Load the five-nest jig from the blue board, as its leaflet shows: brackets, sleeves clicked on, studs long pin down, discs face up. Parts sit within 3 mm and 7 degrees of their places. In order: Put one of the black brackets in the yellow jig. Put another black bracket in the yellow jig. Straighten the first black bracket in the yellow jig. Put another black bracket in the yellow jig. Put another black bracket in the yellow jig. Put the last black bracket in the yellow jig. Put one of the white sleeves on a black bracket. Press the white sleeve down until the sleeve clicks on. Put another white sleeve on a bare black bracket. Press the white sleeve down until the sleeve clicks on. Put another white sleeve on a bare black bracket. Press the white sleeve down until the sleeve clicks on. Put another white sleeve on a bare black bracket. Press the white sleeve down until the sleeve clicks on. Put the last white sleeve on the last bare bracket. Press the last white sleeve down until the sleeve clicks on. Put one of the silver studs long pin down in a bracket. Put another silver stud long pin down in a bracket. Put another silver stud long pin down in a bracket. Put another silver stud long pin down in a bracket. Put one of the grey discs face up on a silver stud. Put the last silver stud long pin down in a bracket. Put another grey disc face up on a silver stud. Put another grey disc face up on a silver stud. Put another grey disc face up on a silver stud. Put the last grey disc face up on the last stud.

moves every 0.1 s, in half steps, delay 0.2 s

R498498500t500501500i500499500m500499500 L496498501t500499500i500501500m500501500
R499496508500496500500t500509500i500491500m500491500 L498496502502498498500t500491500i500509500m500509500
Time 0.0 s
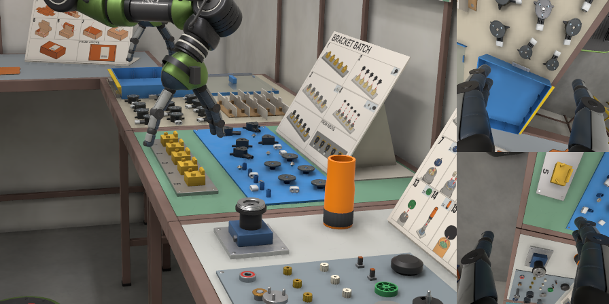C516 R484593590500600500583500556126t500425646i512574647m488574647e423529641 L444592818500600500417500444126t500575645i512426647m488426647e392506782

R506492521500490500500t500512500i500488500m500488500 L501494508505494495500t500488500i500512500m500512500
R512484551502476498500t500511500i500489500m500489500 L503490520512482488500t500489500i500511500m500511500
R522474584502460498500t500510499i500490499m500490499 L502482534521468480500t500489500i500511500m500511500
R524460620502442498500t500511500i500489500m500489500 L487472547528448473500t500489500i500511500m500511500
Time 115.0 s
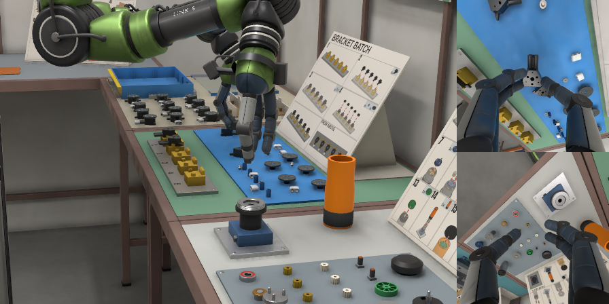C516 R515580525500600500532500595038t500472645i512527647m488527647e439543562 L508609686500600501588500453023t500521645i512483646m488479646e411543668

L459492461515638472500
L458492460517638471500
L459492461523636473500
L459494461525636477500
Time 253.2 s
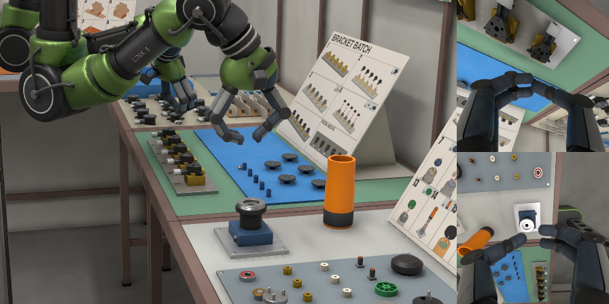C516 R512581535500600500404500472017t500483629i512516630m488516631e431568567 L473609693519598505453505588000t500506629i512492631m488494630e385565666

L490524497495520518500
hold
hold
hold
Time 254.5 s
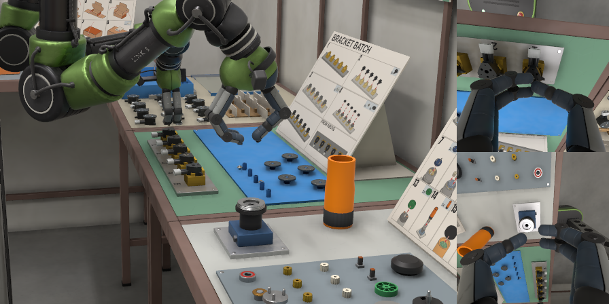C516 R512581535500600500404500472017t500483629i512516630m488516631e431568567 L469614691503600500474501597000t500506629i512492631m488494630e386565666

L498514499
L498514499
L498514499
L498512499
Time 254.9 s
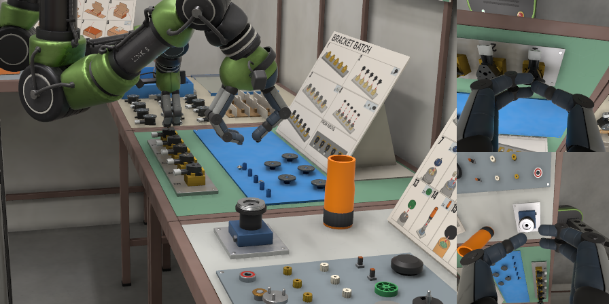C516 R512581535500600500404500472017t500483629i512516630m488516631e431568567 L469616691503600500474501597000t500506629i512492631m488494630e386565666

hold
L498500499
hold
hold
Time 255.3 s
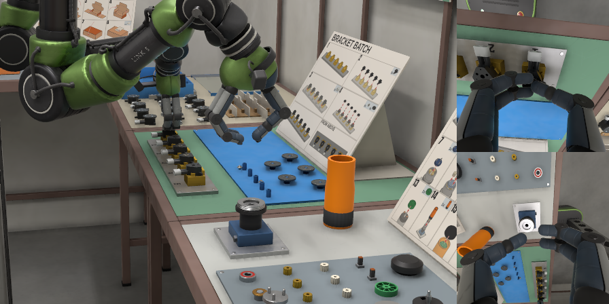C516 R512581535500600500404500472017t500483629i512516630m488516631e431568567 L469617691503600500474501597000t500506629i512492631m488494630e385565666

hold
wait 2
L498498499502500492500
L498496499506500485500t500500499i500502499m500499500
L496492498509500478500t500506500i500497499m500494500
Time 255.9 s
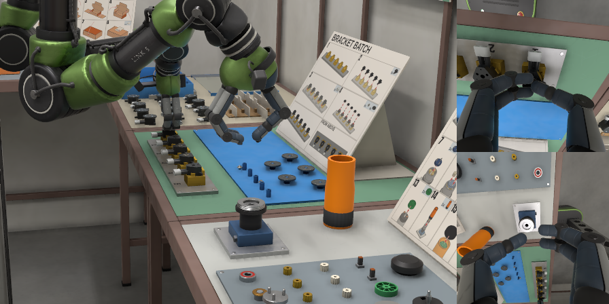C516 R512581535500600500404500472017t500483629i512516630m488516631e431568567 L469617691503600500474501597000t500506629i512492631m488494630e385565666

L496490500511500470500t500510501i500493500m500490501
L494488499514500464500t500511501i500491500m500491501
L494486499513500462500t500507501
L495480497514500460500m500497500
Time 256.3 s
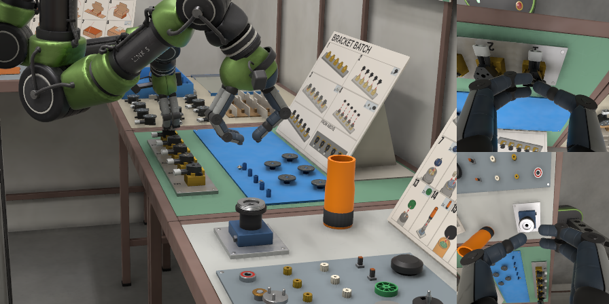C516 R512581535500600500404500472017t500483629i512516630m488516631e431568567 L469616691516599505474500597008t500513629i512488630m488488630e377562667

L497474496512496459500i500499500
L503458490505484460500
L512448481492468462500
L525452468473446461500
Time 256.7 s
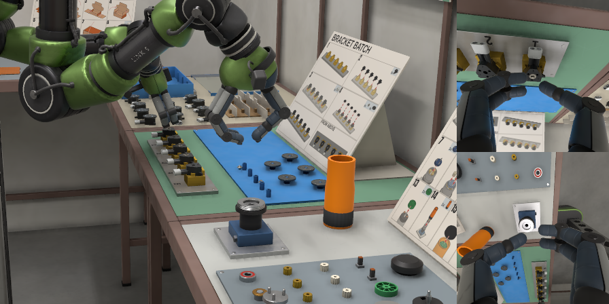C516 R512581535500600500404500472017t500483629i512516630m488516631e431568567 L469613691536592512473498596017t500518630i512483630m488484631e366557671

L536468456454426463500
L545482447437410465500
L551492441423402471500
L554494438415398477500
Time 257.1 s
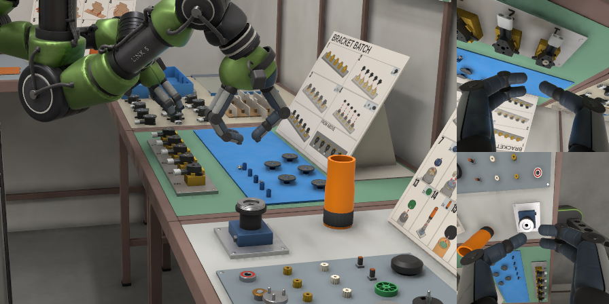C516 R512581535500600500404500472017t500483629i512516630m488516631e431568567 L473606685552585512447520583017t500518630i512483630m488483631e369558673

L555496436410396483500
L555498436408396491500
L557498437408396495500
L557500437409396502500
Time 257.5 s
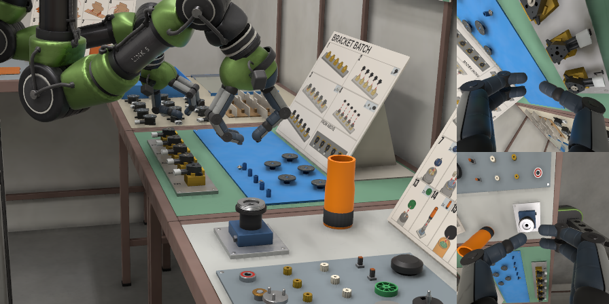C516 R512581535500600500404500472017t500483629i512516630m488516631e431568567 L482605675558581506421555526017t500518630i512483630m488483631e379563669

L557500437411394511500
L557502437417392525500
L560504436423388539500
L563506435432384548500
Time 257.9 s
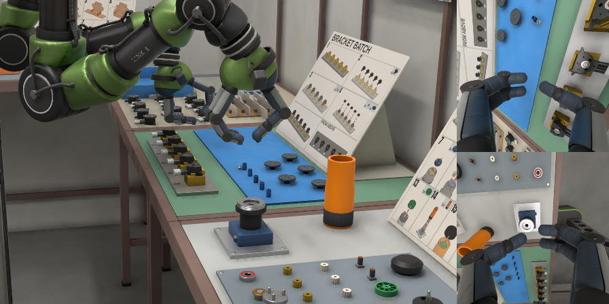C516 R512581535500600500404500472017t500483629i512516630m488516631e431568567 L491605665556583500427549453017t500518630i512483630m488483631e390566667

L561510435441380553500
L561520435453378552500
L556532434464378549500
L551552441475390544500
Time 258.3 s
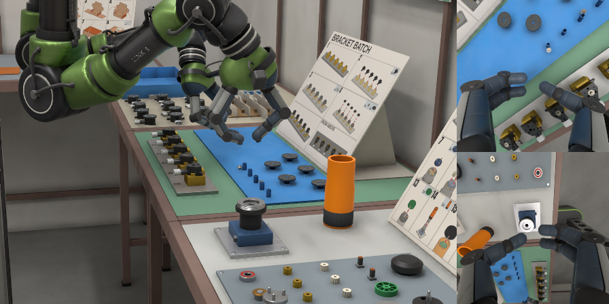C516 R512581535500600500404500472017t500483629i512516630m488516631e431568567 L500607656534594498467510406017t500518630i512483630m488483631e404568668

L544566450486406540500
L532564465494432533500
L521550477500456527500
L511530488502478517500
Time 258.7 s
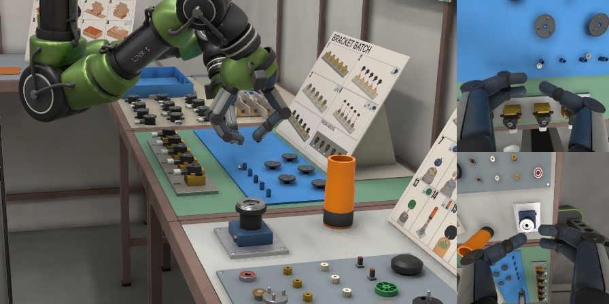C516 R512581535500600500404500472017t500483629i512516630m488516631e431568567 L508615647510600499524496403017t500518630i512483630m488483631e413568669

hold
hold
hold
hold
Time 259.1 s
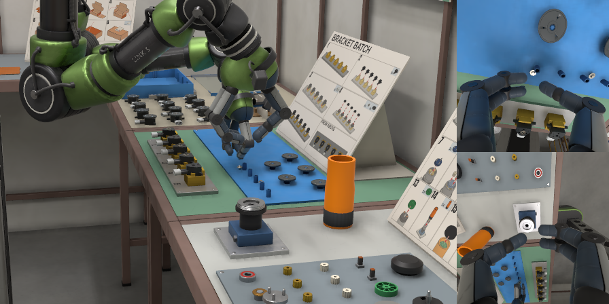C516 R512581535500600500404500472017t500483629i512516630m488516631e431568567 L510620644500600500538500407017t500518630i512483630m488483631e417568668

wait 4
L497504501498498499500
L497510501
L498522504
L499532502
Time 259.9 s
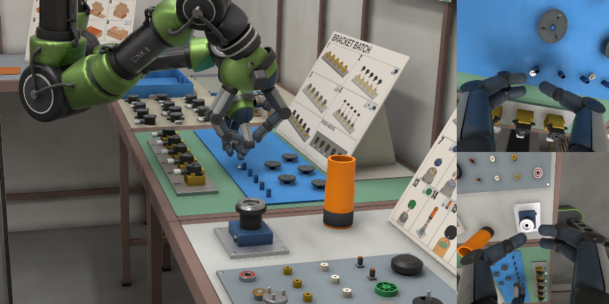C516 R512581535500600500404500472017t500483629i512516630m488516631e431568567 L510621644500600500538500408017t500518630i512483630m488483631e417568668

L499532502
L498526499
hold
hold
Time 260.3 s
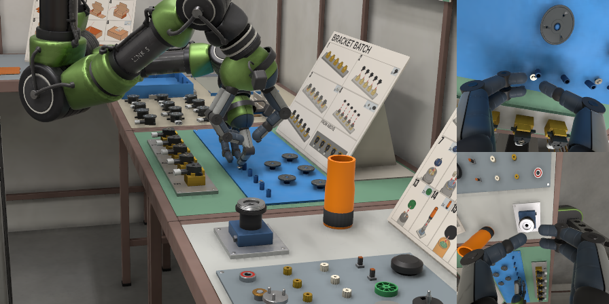C516 R512581535500600500404500472017t500483629i512516630m488516631e431568567 L510625645500600500539500408017t500518630i512483630m488483631e417568668

hold
L497500501
hold
hold
hold
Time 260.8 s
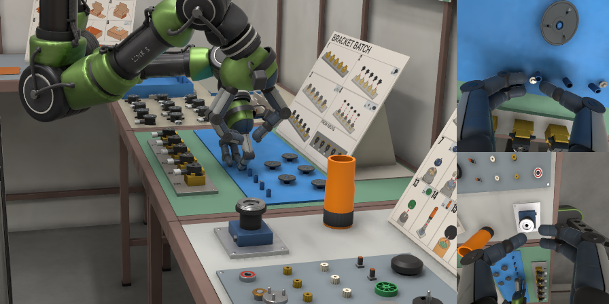C516 R512581535500600500404500472017t500483629i512516630m488516631e431568567 L510627645500600500539500408017t500518630i512483630m488483631e417568668

Lt500495500i500505500m500505500
hold
Lt500495500i500505500m500505500
Lt500495500i500505500m500505500
Lt500495500i500505500m500505500
Lt500495500i500505500m500505500
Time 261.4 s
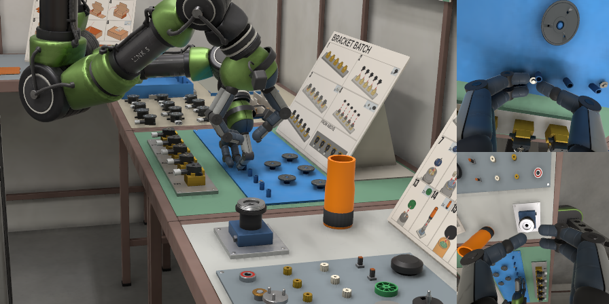C516 R512581535500600500404500472017t500483629i512516630m488516631e431568567 L510627645500600500539500408007t500513630i512488630m488488631e417568668

Lt500499500i500501500m500505500
Lt500499498i500501499m500500499
Lt500498498i500501499m500500499
hold
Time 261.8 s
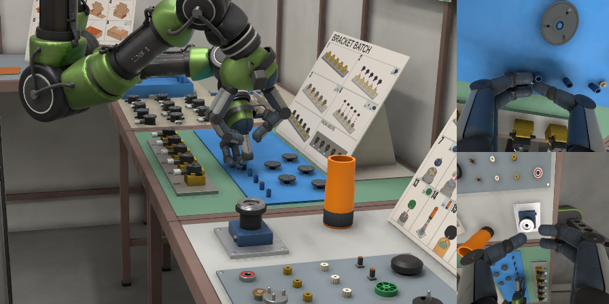C516 R512581535500600500404500472017t500483629i512516630m488516631e431568567 L510627645500600500539500408000t500509630i512492631m488494631e417568668

Lt500498499i500502499m500501499
Lm500501500
hold
hold
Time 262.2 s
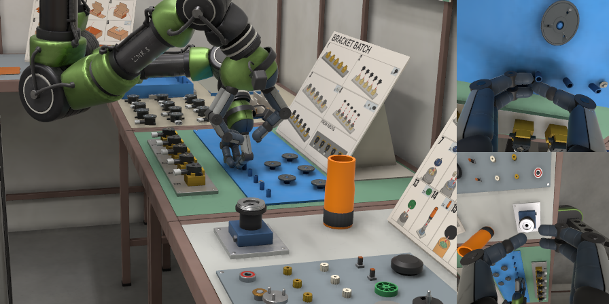C516 R512581535500600500404500472017t500483629i512516630m488516631e431568567 L510627645500600500539500408000t500507628i512492630m488494630e417568668

L497486501
L495470502
L487442507
L476420517500502500500
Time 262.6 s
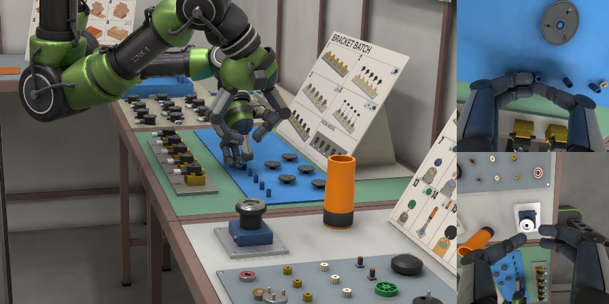C516 R512581535500600500404500472017t500483629i512516630m488516631e431568567 L510626645500600500539500408000t500507628i512492630m488494630e417568668

L450412535
L425420554501504503500
L400444572501506503500
L382466585501508503500
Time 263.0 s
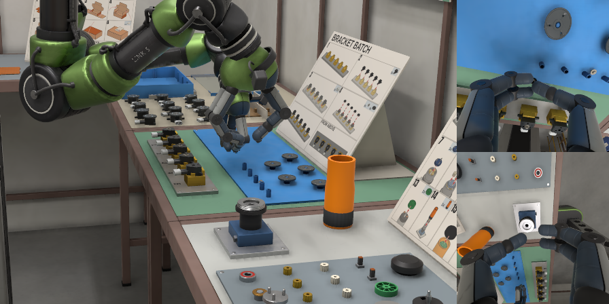C516 R512581535500600500404500472017t500483629i512516630m488516631e431568567 L505614648500600500538499407000t500507628i512492630m488494630e411568669

L371486593500508504500
L371496593502508505500
L386510581503508504500
L406522564503508504500
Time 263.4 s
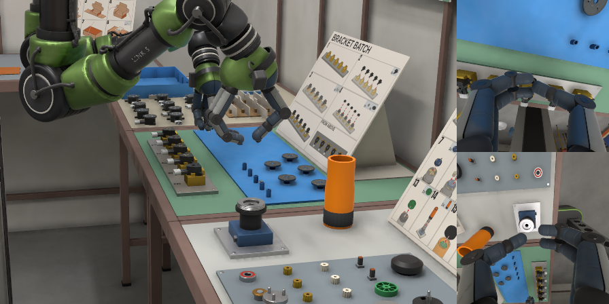C516 R512581535500600500404500472017t500483629i512516630m488516631e431568567 L487609661499600499534500406000t500507628i512492630m488494630e395567666

L434530545
L461530527
L481522515
hold
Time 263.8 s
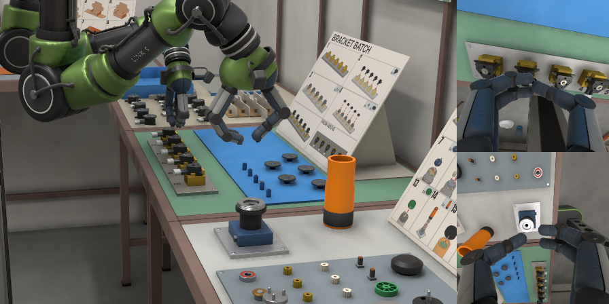C516 R512581535500600500404500472017t500483629i512516630m488516631e431568567 L473612671498600500531501405000t500507628i512492630m488494630e387565660

hold
L497502501
hold
hold
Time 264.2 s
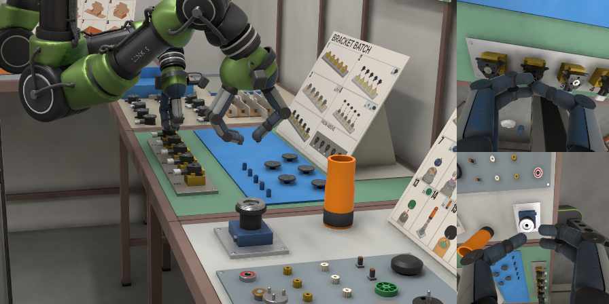C516 R512581535500600500404500472017t500483629i512516630m488516631e431568567 L472614672497600501530501405000t500507628i512492630m488494630e387565660

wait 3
L498500499
L498502499
L496506498
L498512499
L498514499
L498516499
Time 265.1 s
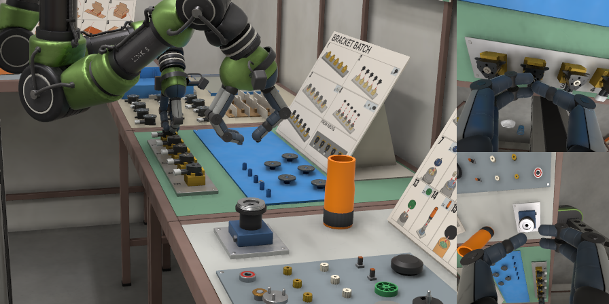C516 R512581535500600500404500472017t500483629i512516630m488516631e431568567 L471615672497600501530501405000t500507628i512492630m488494630e386565660

L498514499
L498512499
hold
hold
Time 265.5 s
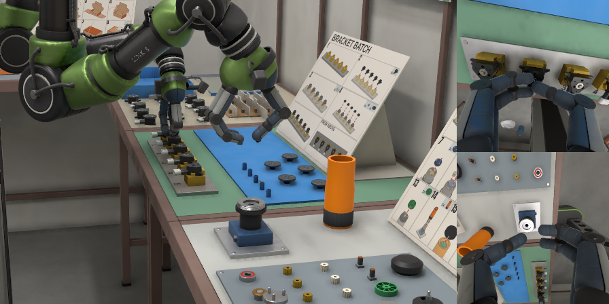C516 R512581535500600500404500472017t500483629i512516630m488516631e431568567 L471617672497600501530501405000t500507628i512492630m488494630e386565660

hold
Lt500500501i500501500m500499500
Lt500504501i500497500m500495500
L499500502t500509502i500493501m500491501
L499498502t500511502i500492501m500490501
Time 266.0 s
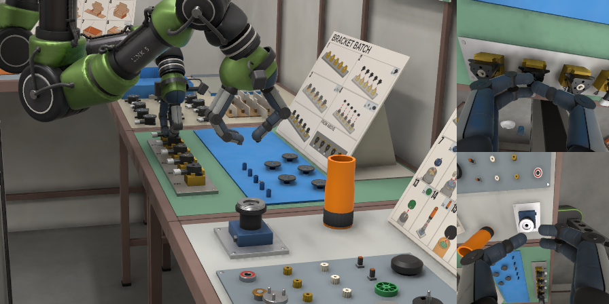C516 R512581535500600500404500472017t500483629i512516630m488516631e431568567 L471617672498600501530501405000t500507628i512492630m488494630e386565660

Lt500511503i500492501
L498498499t500509502i500494500
L498498499t500507502i500498500m500499500
L498494499
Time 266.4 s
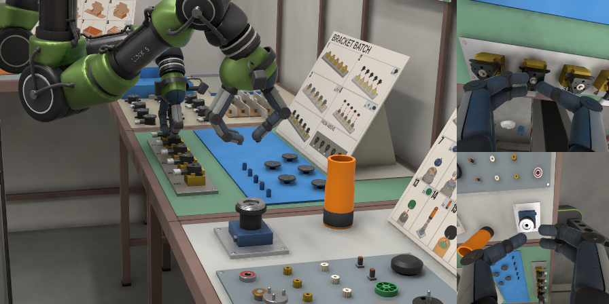C516 R512581535500600500404500472017t500483629i512516630m488516631e431568567 L471617672497600501530501405015t500516629i512484631m488484631e386565660

L498478499t500501501i500501500
L500460500t500497500
L500454500
L497460501
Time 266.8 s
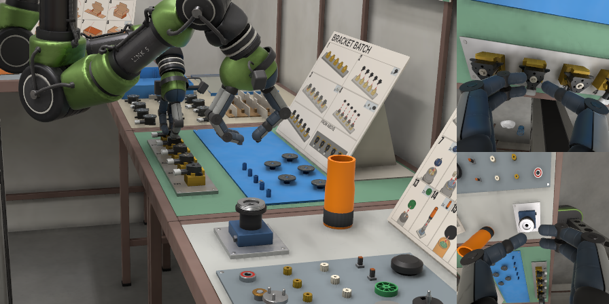C516 R512581535500600500404500472017t500483629i512516630m488516631e431568567 L471615672497600501531501405021t500521630i512483631m488483631e386565660

L497474501
hold
hold
hold
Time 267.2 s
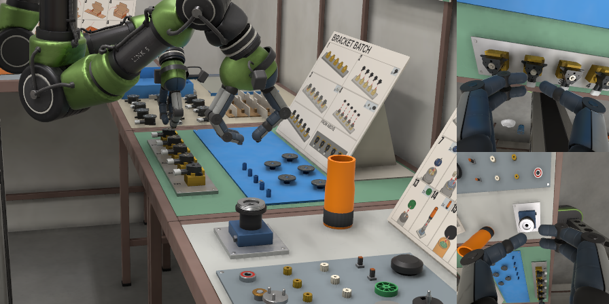C516 R512581535500600500404500472017t500483629i512516630m488516631e431568567 L471609672497600501530501405017t500518630i512483631m488483631e387565660

L498498499
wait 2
Lt500507506i500494506m500493506
Lt500524516i500476516m500476516
Lt500544517i500456517m500456517
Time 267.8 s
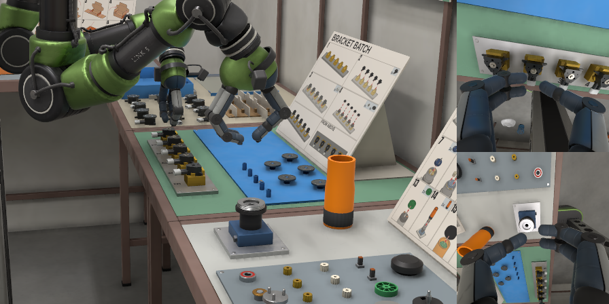C516 R512581535500600500404500472017t500483629i512516630m488516631e431568567 L471609672497600501530501405020t500519631i512482632m488482632e387565660

Lt500545509i500451508m500452508
Li500466500
Lt500517497m500483497
Li500494499
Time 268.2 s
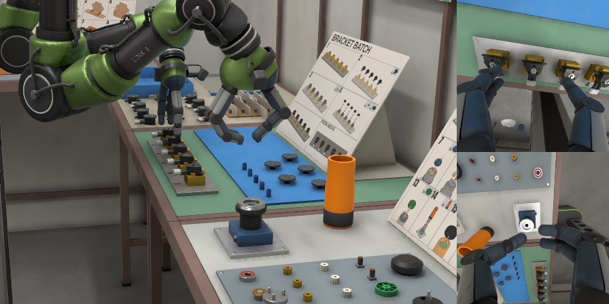C516 R512581535500600500404500472017t500483629i512516630m488516631e431568567 L471609672497600501530501405118t500567647i512432648m488432648e387565660

hold
L500500500t500496500i500505500m500505500
L505498496500502500500t500488500i500512500m500512500
L514496489498504499500t500488500i500511500m500512500
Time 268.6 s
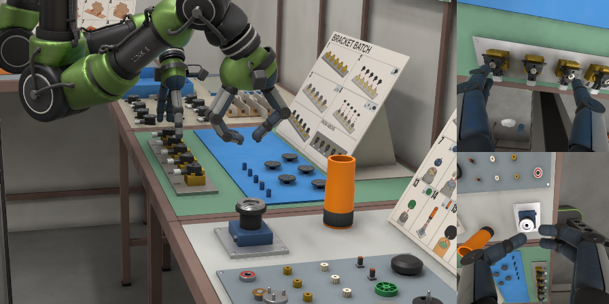C516 R512581535500600500404500472017t500483629i512516630m488516631e431568567 L471609672497600501530501405126t500574646i512427647m488428647e387565660

L528496476498510499500t500490500i500511500m500511500
L542496466498516499500t500489500i500511500m500511500
L560498454500520500500t500489500i500511500m500512500
L571498445500524500500t500490500i500511500m500511500
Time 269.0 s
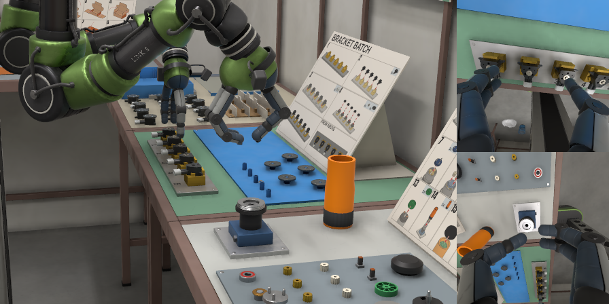C516 R512581535500600500404500472017t500483629i512516630m488516631e431568567 L475609669498600500526501404099t500559646i512442647m488443647e390566662

L579500439498526499500t500490500i500511500m500512500
L582498437498528499500t500490500i500511500m500512500
L582498437496528498500t500489500i500511500m500512500
L580498436499528497500t500489500i500512500m500511500
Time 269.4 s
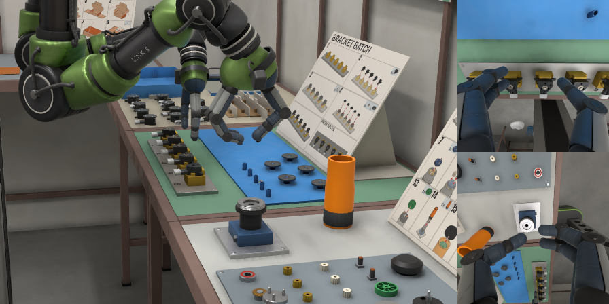C516 R512581535500600500404500472017t500483629i512516630m488516631e431568567 L487609660497600501513501401072t500546646i512456647m488458647e402568668

L580498436499528497500t500489500i500510500m500505500
L581498434499528497500t500495500i500505500m500505500
L581498434496528498500t500498499m500502499
L581498434496528498500t500495498i500504499m500506499
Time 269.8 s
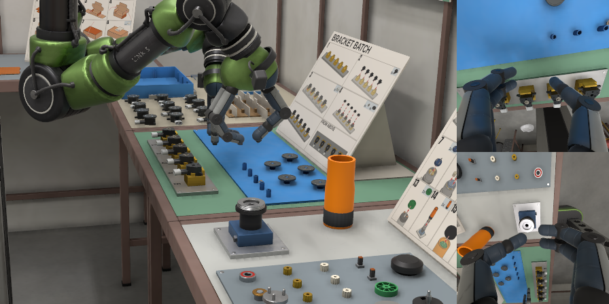C516 R512581535500600500404500472017t500483629i512516630m488516631e431568567 L500609650498600501497501400050t500534646i512467647m488467647e417568669

L580498436498528499500t500498500i500502500m500501500
L582498437499528497500i500501500
L580498436499528497500
L580498436499528497500
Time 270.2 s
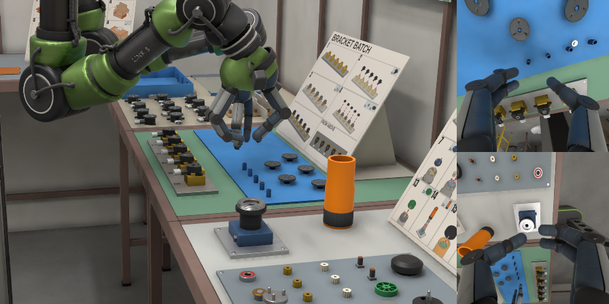C516 R512581535500600500404500472017t500483629i512516630m488516631e431568567 L514609640498600500482500402045t500532645i512469647m488470646e433566666

L579500437498528499500
L579504439498528499500
L569520445498524499500
L557534455499520497500
